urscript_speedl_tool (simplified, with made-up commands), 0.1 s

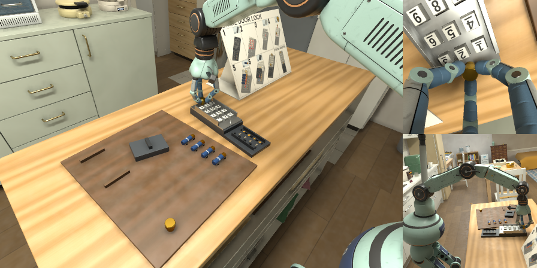R 21 412 709, 1 100 0, -97 1 25, 17, tips 0 -16 147, 14 8 146, -14 9 146. Base. Camera 467, 3 63 78, 100 -4 0

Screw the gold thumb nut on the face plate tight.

speedl(in_tool([0.000, 0.000, 0.000, -0.07, -0.03, 2.11]), a=5)
rq_move(251)
set_thumb([0.000, 0.000, 0.000])
set_index([0.000, 0.000, 0.000])
set_middle([0.000, 0.000, 0.000])
set_base([0.000, 0.000, 0.00])
